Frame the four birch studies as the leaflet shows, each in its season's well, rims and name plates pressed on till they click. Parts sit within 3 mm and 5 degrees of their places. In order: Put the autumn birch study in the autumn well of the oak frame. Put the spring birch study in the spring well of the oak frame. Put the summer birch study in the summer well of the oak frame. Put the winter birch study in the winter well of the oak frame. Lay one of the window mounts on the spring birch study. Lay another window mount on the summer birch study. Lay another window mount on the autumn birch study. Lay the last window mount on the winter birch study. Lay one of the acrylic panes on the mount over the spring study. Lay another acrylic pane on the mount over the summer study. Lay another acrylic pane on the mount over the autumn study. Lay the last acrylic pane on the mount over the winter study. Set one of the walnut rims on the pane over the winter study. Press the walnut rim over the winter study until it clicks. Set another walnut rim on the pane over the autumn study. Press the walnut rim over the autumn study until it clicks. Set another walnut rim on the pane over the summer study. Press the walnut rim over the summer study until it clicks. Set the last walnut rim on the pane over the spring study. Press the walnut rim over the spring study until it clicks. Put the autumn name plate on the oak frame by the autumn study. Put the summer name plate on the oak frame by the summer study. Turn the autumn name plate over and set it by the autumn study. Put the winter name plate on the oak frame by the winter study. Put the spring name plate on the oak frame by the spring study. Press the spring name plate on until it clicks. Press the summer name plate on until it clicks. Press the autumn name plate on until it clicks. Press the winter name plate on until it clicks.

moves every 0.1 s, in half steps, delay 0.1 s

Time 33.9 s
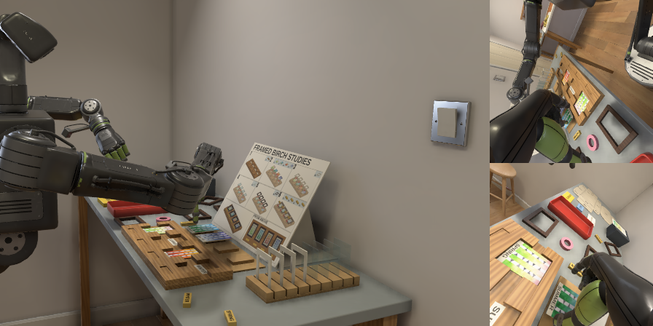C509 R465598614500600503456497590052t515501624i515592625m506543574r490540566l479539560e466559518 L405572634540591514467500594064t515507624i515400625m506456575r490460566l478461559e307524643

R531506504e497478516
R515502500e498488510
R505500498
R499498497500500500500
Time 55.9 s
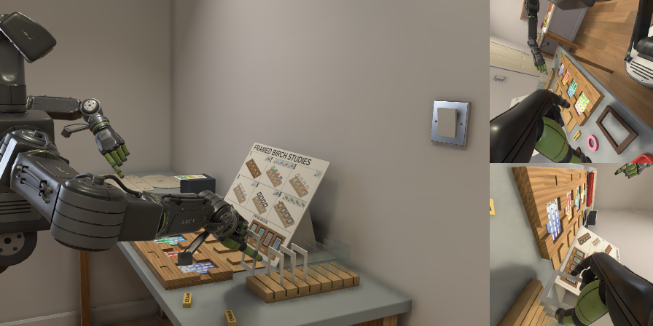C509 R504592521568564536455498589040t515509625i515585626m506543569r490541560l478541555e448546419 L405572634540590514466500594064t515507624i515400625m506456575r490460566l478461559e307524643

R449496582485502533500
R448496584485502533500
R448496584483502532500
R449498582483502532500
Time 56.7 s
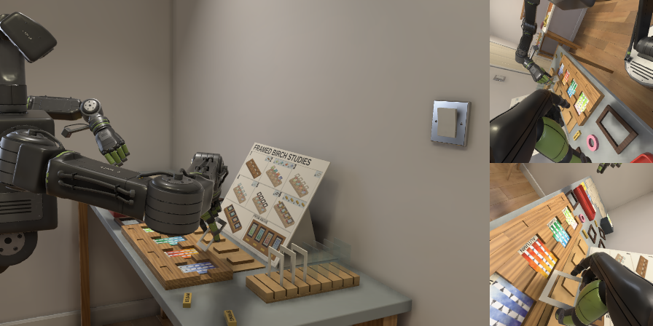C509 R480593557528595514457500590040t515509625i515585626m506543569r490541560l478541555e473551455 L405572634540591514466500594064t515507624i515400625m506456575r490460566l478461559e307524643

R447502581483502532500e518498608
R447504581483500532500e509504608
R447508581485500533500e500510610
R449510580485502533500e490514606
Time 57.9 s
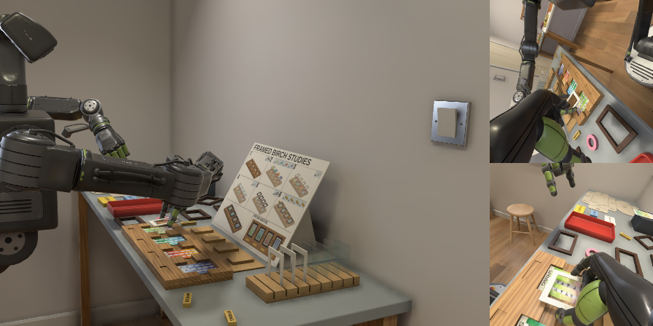C509 R445601606463591481457502590040t515509625i515585626m506543569r490541560l478541555e466556520 L405572635540591514466500594064t515507624i515400625m506456575r490460566l478461559e307524643

R488510501
hold
hold
hold
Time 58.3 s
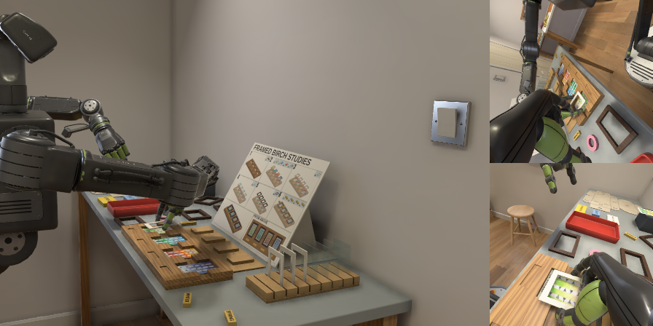C509 R442603608462590480457502590040t515509625i515585626m506543569r490541560l478541555e465557522 L405572634540591514467500594064t515507624i515400625m506456575r490460566l478461559e307524643

hold
R500496496
hold
hold
R492502498
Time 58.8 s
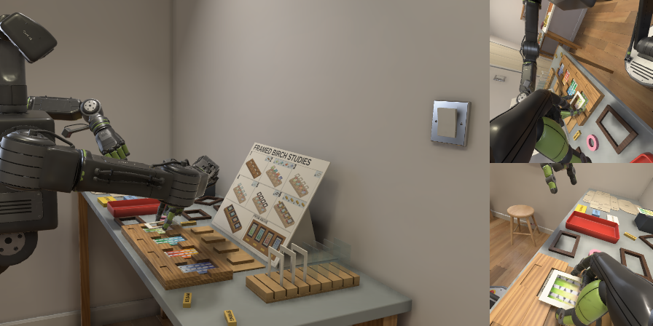C509 R442603608462590480457502590040t515509625i515585626m506543569r490541560l478541555e465557522 L405572634540591514467500594064t515507624i515400625m506456575r490460566l478461559e307524643

R485506500
R485508500
R489506499
R492504498
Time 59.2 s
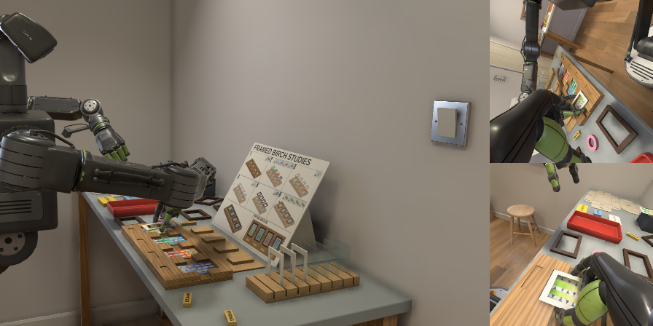C509 R440605608462590480457502590040t515509625i515585626m506543569r490541560l478541555e464558522 L405572634540591514467500594064t515507624i515400625m506456575r490460566l478461559e307524643

hold
R498502499502500501500
R499502497504500500500
hold
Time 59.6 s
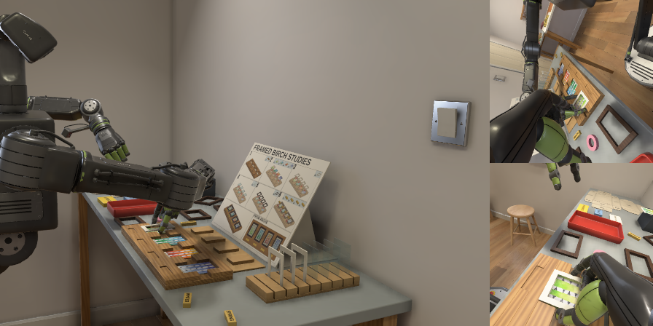C509 R439606608462590481457501590040t515509625i515585626m506543569r490541560l478541555e464559522 L405572634540591514467500594064t515507624i515400625m506456575r490460566l478461559e307524643

R499498497503500499500t500503500i501497500
Rt500501500i500499500
Rt500499500i500501500
Rt500497500i500503500
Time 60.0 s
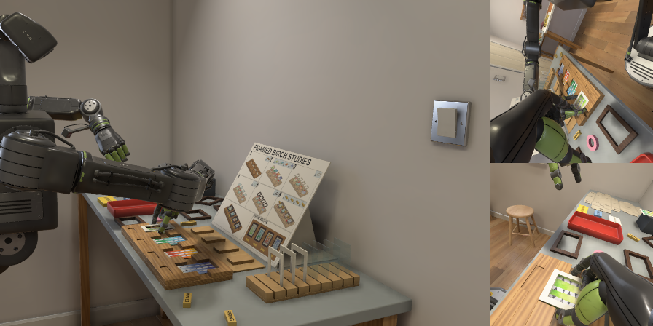C509 R439606608462591483457500590041t515509625i515585626m506543569r490541560l478541555e465559521 L405572634540591514467500594064t515507624i515400625m506456575r490460566l478461559e307524643

Rt500496500i500504500
Rt500497500i500503500
Rm500500503r500500502l500500502
Rt500499500m500500504
Rt500499500m500500504r500500502
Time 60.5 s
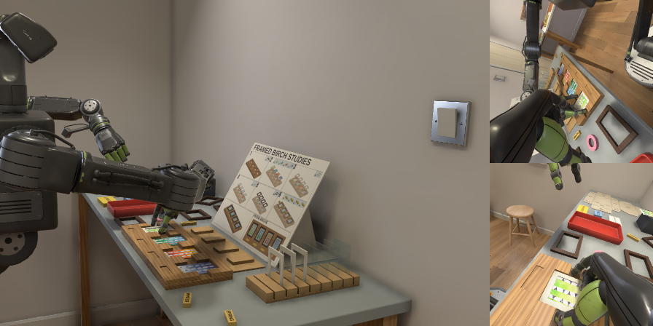C509 R439606608462591483457500590046t515505625i515589626m506543569r490541561l478540555e465559521 L405572634540591514467500594064t515507624i515400625m506456575r490460566l478461559e307524643

R499498497m500500503r500500502l500500502
Rr500500502
Rr500500502
Rr500500502l501499501
R499496497
R499482497r500499501
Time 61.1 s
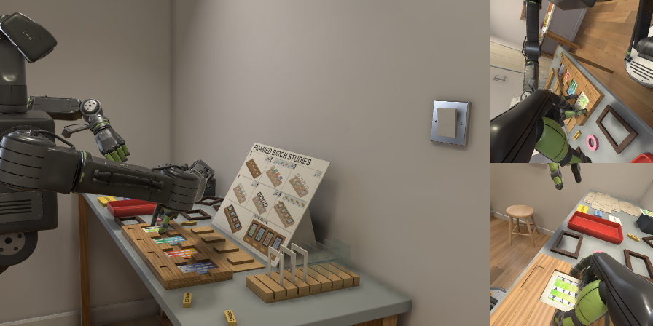C509 R439606608462591483457500590047t515504625i515589626m506543574r490541565l478540559e465559521 L405572634540591514467500594064t515507624i515400625m506456575r490460566l478461559e307524643

R500466496
R504452491502500496500l500500501
R511446481503500493500t500496500i500504500
R527460457508500484500e533466447
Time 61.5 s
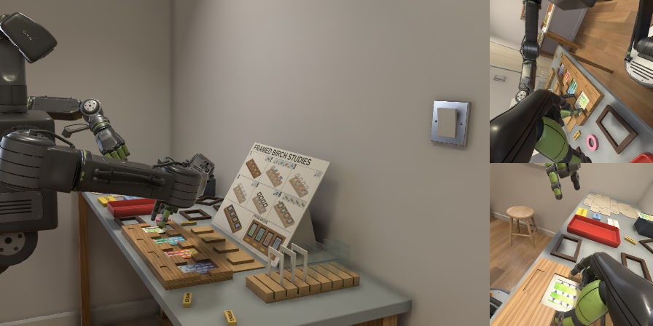C509 R440600608463591483457500590047t515504625i515589626m506543574r490540566l479539559e466556520 L405572634540591514467500594064t515507624i515400625m506456575r490460566l478461559e307524643

R545482433512500475500e542470418
R553492419516500470500e542476400
R555494415517498468500e533482401
R555494415517498468500e525482395
